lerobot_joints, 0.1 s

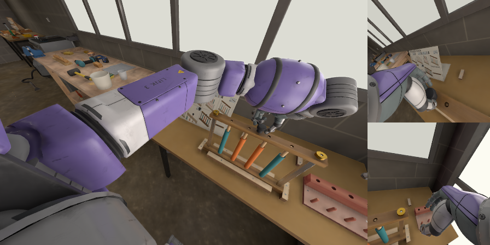R joints 127 65 -117 126 56 -75 112, 465 -252 376, 19 23 -95, 76 -64 0, 44, tips 15 17 124, 24 76 125, 6 76 126, -10 40 66. L joints 102 4 -96 73 62 -104 120, 536 2 322, 0 0 -100, -59 -81 0, 35, tips 15 -22 124, 24 -72 125, 6 -72 125, -10 -40 66. Torso joints 526. Base. Head 37 44. Camera 86 49 666, 58 43 -70, 60 -80 0
{"right_j1.pos": 126.9, "right_j2.pos": 65.2, "right_j3.pos": -116.8, "right_j4.pos": 125.8, "right_j5.pos": 56.5, "right_j6.pos": -74.6, "right_j7.pos": 112.2, "right_grip.pos": 46, "right_thumb_x.pos": 15.2, "right_thumb_y.pos": 16.8, "right_thumb_z.pos": 124.0, "right_index_x.pos": 23.9, "right_index_y.pos": 76.1, "right_index_z.pos": 125.3, "right_middle_x.pos": 6.4, "right_middle_y.pos": 76.4, "right_middle_z.pos": 125.8, "right_ring_x.pos": -10.0, "right_ring_y.pos": 40.3, "right_ring_z.pos": 65.7, "left_j1.pos": 102.1, "left_j2.pos": 3.6, "left_j3.pos": -96.5, "left_j4.pos": 72.6, "left_j5.pos": 61.7, "left_j6.pos": -103.9, "left_j7.pos": 120.3, "left_grip.pos": 36, "left_thumb_x.pos": 15.3, "left_thumb_y.pos": -21.8, "left_thumb_z.pos": 124.2, "left_index_x.pos": 23.6, "left_index_y.pos": -71.6, "left_index_z.pos": 125.4, "left_middle_x.pos": 6.1, "left_middle_y.pos": -71.8, "left_middle_z.pos": 124.8, "left_ring_x.pos": -9.8, "left_ring_y.pos": -40.3, "left_ring_z.pos": 65.7, "t1.pos": 525.8, "forward.pos": 0.0, "left.pos": 0.0, "turn_left.pos": 0.0, "pan.pos": 36.6, "tilt.pos": 44.1}

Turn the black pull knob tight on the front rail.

{"right_j1.pos": 127.0, "right_j2.pos": 65.2, "right_j3.pos": -116.7, "right_j4.pos": 125.9, "right_j5.pos": 56.5, "right_j6.pos": -74.7, "right_j7.pos": 112.3, "right_grip.pos": 47, "right_thumb_x.pos": 15.4, "right_thumb_y.pos": 16.8, "right_thumb_z.pos": 123.9, "right_index_x.pos": 23.8, "right_index_y.pos": 75.6, "right_index_z.pos": 125.2, "right_middle_x.pos": 6.5, "right_middle_y.pos": 76.3, "right_middle_z.pos": 125.8, "right_ring_x.pos": -10.0, "right_ring_y.pos": 41.0, "right_ring_z.pos": 65.0, "left_j1.pos": 100.5, "left_j2.pos": -2.9, "left_j3.pos": -94.4, "left_j4.pos": 59.4, "left_j5.pos": 64.2, "left_j6.pos": -111.3, "left_j7.pos": 129.2, "left_grip.pos": 27, "left_thumb_x.pos": 15.3, "left_thumb_y.pos": -26.8, "left_thumb_z.pos": 124.2, "left_index_x.pos": 23.6, "left_index_y.pos": -67.2, "left_index_z.pos": 125.5, "left_middle_x.pos": 6.1, "left_middle_y.pos": -67.8, "left_middle_z.pos": 124.8, "left_ring_x.pos": -9.8, "left_ring_y.pos": -40.3, "left_ring_z.pos": 65.1, "t1.pos": 525.7, "forward.pos": -0.1, "left.pos": 0.0, "turn_left.pos": 0.0, "pan.pos": 36.5, "tilt.pos": 44.1}
